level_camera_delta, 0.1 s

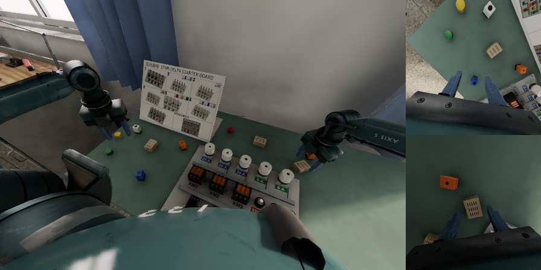R 402 495 323, 0 100 0, 26 0 -96, 60. L -292 378 357, 2 100 1, 96 -2 27, 52. Base. Head 25 47. Camera 549, 0 73 68, 100 0 0

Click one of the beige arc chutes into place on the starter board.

R500506500500500500490 B500500500
